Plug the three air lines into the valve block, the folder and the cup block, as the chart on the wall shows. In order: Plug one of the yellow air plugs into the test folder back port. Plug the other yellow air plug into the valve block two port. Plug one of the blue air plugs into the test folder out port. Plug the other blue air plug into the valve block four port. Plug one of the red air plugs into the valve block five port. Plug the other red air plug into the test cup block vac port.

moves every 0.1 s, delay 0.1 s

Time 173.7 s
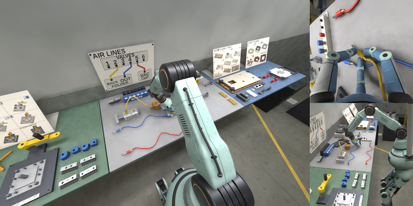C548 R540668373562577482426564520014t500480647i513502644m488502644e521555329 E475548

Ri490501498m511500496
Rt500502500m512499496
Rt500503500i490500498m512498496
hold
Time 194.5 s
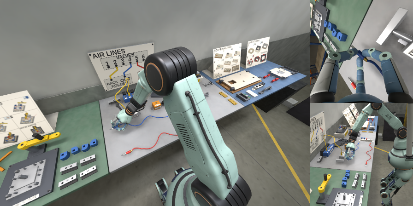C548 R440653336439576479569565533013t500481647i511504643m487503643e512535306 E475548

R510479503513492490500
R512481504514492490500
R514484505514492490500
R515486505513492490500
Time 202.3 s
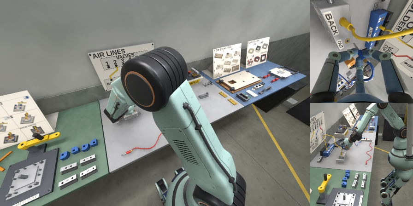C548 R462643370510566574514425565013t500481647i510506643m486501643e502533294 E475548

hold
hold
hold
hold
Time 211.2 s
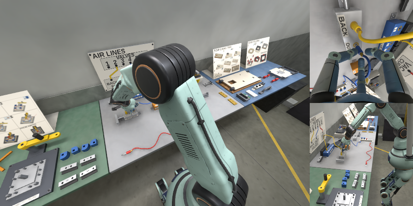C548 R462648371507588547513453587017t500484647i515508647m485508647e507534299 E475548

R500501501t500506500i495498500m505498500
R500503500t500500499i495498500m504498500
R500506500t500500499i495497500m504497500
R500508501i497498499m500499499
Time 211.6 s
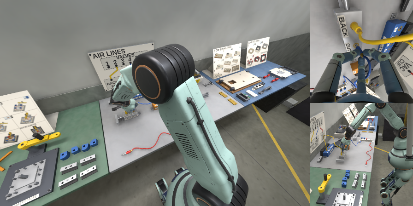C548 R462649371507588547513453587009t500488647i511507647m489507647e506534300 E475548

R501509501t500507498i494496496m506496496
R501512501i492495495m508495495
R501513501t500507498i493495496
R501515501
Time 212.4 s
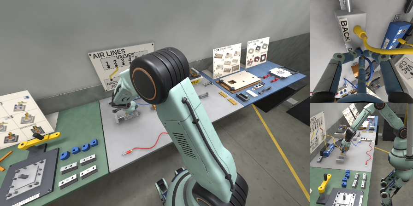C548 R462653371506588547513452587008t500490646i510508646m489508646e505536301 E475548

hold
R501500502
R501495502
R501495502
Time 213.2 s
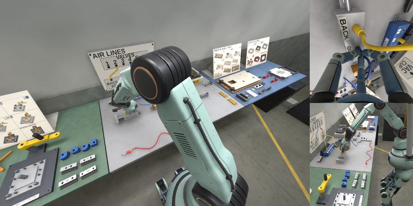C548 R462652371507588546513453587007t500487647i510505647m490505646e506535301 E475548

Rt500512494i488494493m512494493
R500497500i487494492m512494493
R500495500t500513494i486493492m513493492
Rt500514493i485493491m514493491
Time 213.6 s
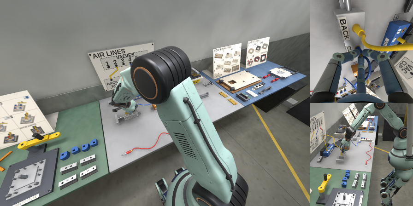C548 R462652370507588546513453587007t500488647i510504646m490504646e506535300 E475548

Rt500515492i484492490m516493490
hold
hold
hold
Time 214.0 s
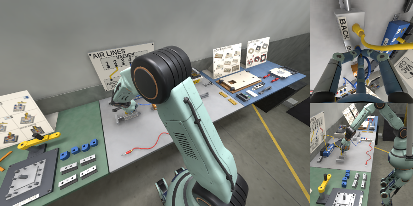C548 R462651371507588546513453587006t500488647i510504646m490504646e506535300 E475548

R500498500t500513493i486494491m514494491
Rt500505496i495499496m505499496
Rt500494499i505505500m495505500
Rt500491499i509507500m491507500
R501498499t500491500i510508501m490508501
R501497497m493504501
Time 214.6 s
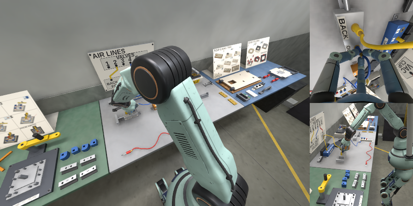C548 R462651371506588547513453587019t500481646i515508646m485508646e506535300 E475548

R499491494t500499501i503502501m498502501
R498483490
R496475484500499499500t500501500i499499500m501500500
R493471479499498498500
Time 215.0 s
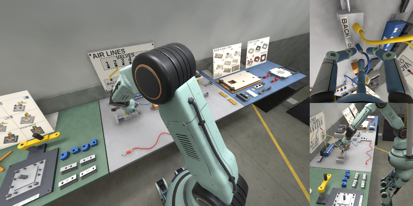C548 R462645367507588547512453587028t500478647i520511647m481511647e508530296 E475548

R491472476498495494500
R491474476497490490500
R504482484495488488500
R520491494495488487500
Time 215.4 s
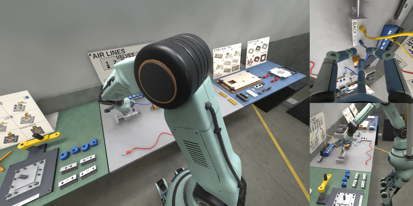C548 R459633358511589545497455589027t500478647i519511647m481511647e511526290 E475548

R527497502495488487500
R529501506494488487500
R529503509494487487500
R528503509494487488500
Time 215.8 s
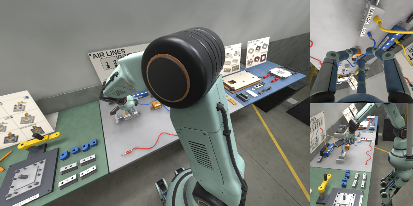C548 R469632358519589541475464590027t500478647i519511647m481511647e514525290 E475548

R528503509494488488500
R528504508493488488500
R529505509493487487500
R529504509493487488500
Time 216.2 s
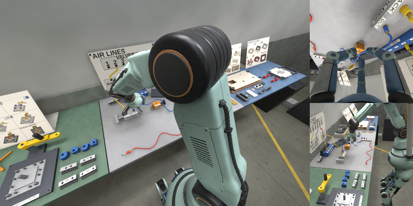C548 R483634362528589536450481585027t500478647i519511647m481511647e517525293 E475548

R529503509492488488500
R528503509492488489500
R527504509492488489500
R528504508492488489500
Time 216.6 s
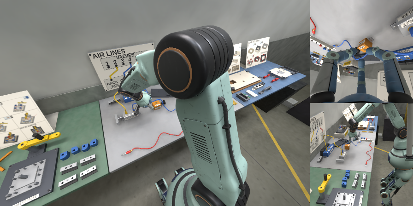C548 R496635366536587532433500574027t500478647i519511647m481511647e519525296 E475548

R529504508492488489500
R528503509491488489500
R528503509490488489500
R529504509490488489500
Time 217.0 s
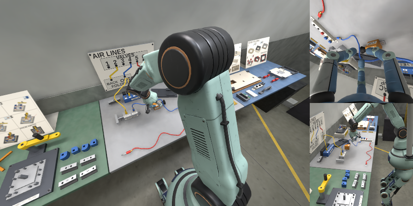C548 R509637370545585528422521559027t500478647i519511647m481511647e520527299 E475548

R528504509490488490500
R528504509490488490500
R528505509490489490500
R528507508489489490500
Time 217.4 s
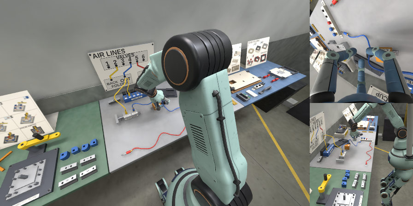C548 R522639374552582524418541539027t500478647i519511647m481511647e522529304 E475548

R527509508489489490500
R526511508489489490500
R525513508489489491500
R523516507488489491500
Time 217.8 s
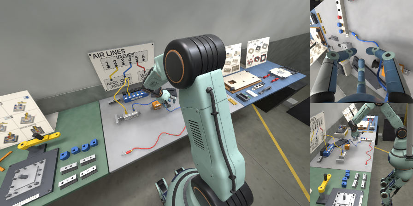C548 R534643377560577520420558516027t500478647i519511647m481511647e523533310 E475548

R521520507488489491500
R519524507488490491500
R518524506490492493500
R516522505492494495500
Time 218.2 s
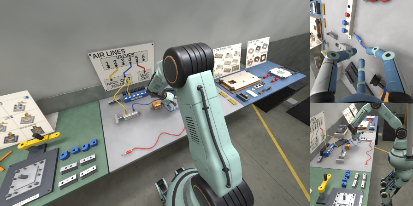C548 R543652380567572516428569493027t500478647i519511647m481511647e523541318 E475548

R510514503496496497500
hold
R500500499
hold
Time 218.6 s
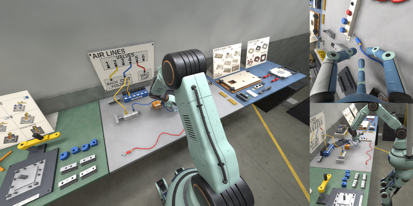C548 R547657381569571515431571485027t500478647i519511647m481511647e523544321 E475548

hold
hold
R516505504499505502500
R532511508499509503500
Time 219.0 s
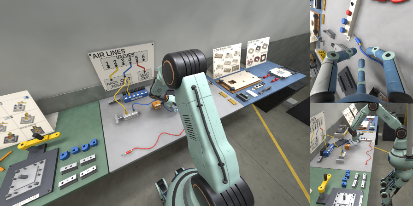C548 R550657382569572513430570487027t500478647i519511647m481511647e524544322 E475548

R535514509499510503500
R528514507499509502500
R517516504500506501500
R509517502500503501500
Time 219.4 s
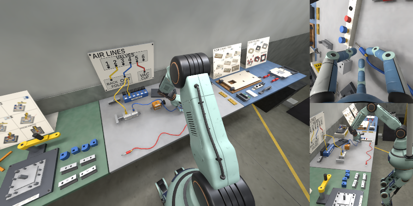C548 R561664384567574503426567496027t500478647i519511647m481511647e530550328 E475548

R505515501
R504511500
R502508499i501503501
Ri502506502m498505502
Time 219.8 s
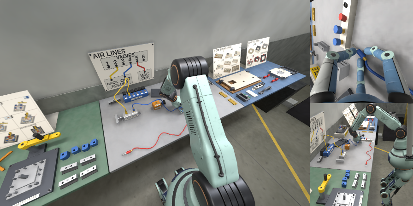C548 R563668385567574503426567497022t500478647i517505645m483506644e531552331 E475548

Rm497507503
Ri503508503
Ri504509503m496509504
Ri504510503m496510504
Rt500504500i490500501m510499501
Ri483495493m516495493
Rm515495493
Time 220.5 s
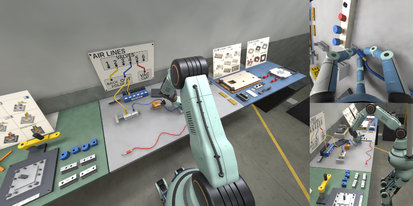C548 R563668385567574503426567497014t500481647i513503645m487503645e530552331 E475548

Rt500502500i490500496m510500496
Rt500503500i490502497m511502497
Rt500505500
Rt500506499
R501503500
hold
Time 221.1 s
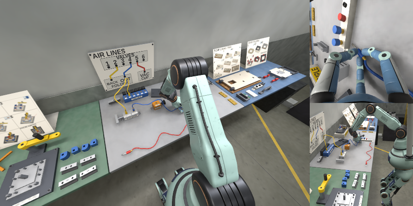C548 R563668385567574503426567497012t500483648i513503645m488503644e530553331 E475548

hold
R501500500
R501497500
R500492500
R500486500t500497499m512498495
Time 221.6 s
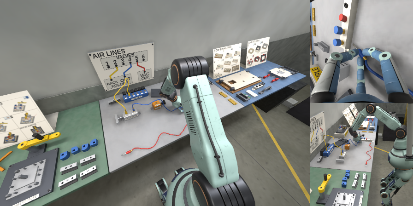C548 R563667384567574502426567496011t500486647i513505645m488505645e531551330 E475548

R500480500t500494499i489498495m513497495
R500478500t500492499m514496494
R500485499t500498500
Rt500502501
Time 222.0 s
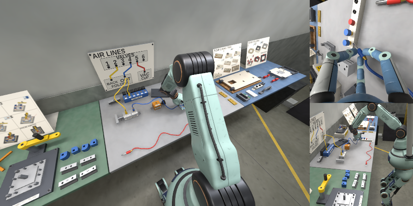C548 R563659384567574503426567496015t500479646i514504645m489503645e531546326 E475548

Rm513498495
hold
hold
hold
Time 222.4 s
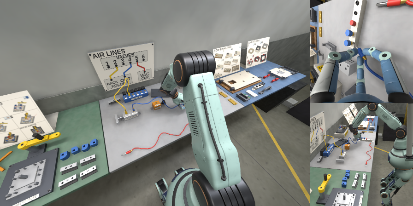C548 R563659384567574502426567496013t500482647i514504646m489503646e531546326 E475548

hold
R500490501501501502500
R498479501502501505500
R491471503503501509500
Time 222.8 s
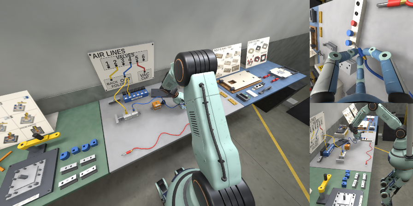C548 R563654385564577503423564498013t500482647i514504646m489502646e533543323 E475548

R483470506504502512500
R474472510505502515500
R468477513505502517500
R464482514505503517500
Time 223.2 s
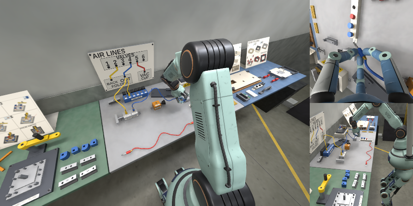C548 R551643389547588508412546504013t500482647i514504646m489502646e534534316 E475548

R461488515505503517500
R459494516504503518500
R459497516504503518500
R460499516504503518500
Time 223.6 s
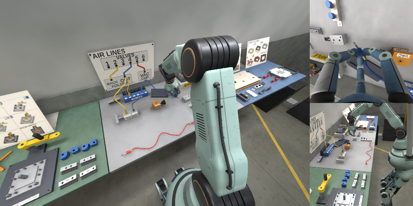C548 R536639395526596511404525511013t500482647i514504646m489502646e534533315 E475548

R459500516504503518500
R459501516504503518500
R460501515504503518500
R459501516503503518500
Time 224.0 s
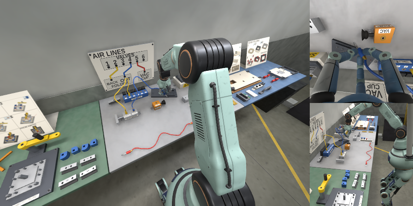C548 R515639403499598518402496517013t500482647i514504646m489502646e532536317 E475548

R459502516503503518500
R459502515503502519500
R459502515503502519500
R459502516502503519500
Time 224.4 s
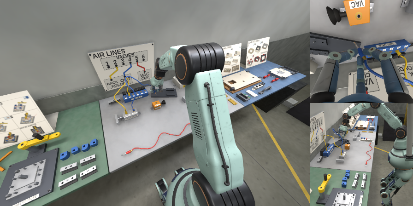C548 R496639410474594522407469520013t500482647i514504646m489502646e531540321 E475548

R458502516502503519500
R459503516502503518500
R461504515502502518500
R463506514502502516500
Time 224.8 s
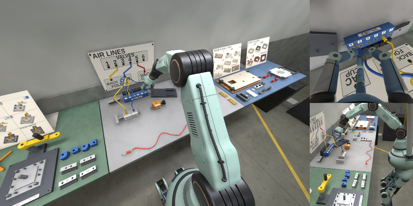C548 R477640417451583526419446523013t500482647i514504646m489502646e528547326 E475548

R467506512501502513500
R473506510500501510500
R479505508501500506500
R488504504
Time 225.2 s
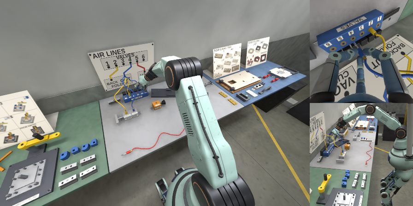C548 R465641422440575528428434523013t500482647i514504646m489502646e525554330 E475548

R496502501500500501500
hold
hold
hold
